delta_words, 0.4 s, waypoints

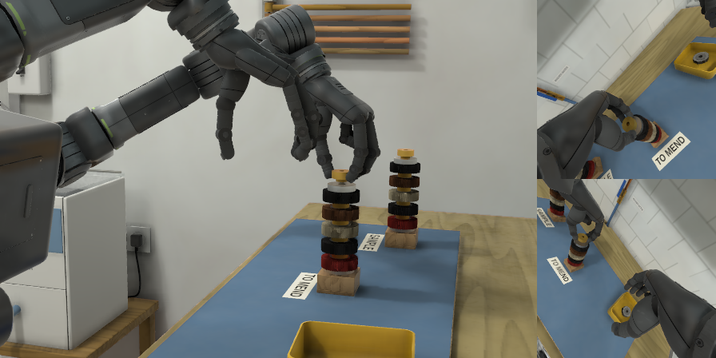R -4 113 827, 0 100 0, 99 0 14, 67, tips 15 5 124, 21 87 125, 4 88 125, -12 88 122, -27 90 109. L 108 172 1026, 0 100 1, -87 -1 49, 20, tips 15 -30 124, 24 -66 126, 6 -65 125, -10 -41 58, -21 -41 53. Camera 1233, 0 18 98, 100 -1 0

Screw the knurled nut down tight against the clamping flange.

R right 0 close 1t500500500i500501500m500500500r500500500l500500500 L right 2 up 1 cw 49 close 15t501477492i498514495m500509496r499499499l500499498
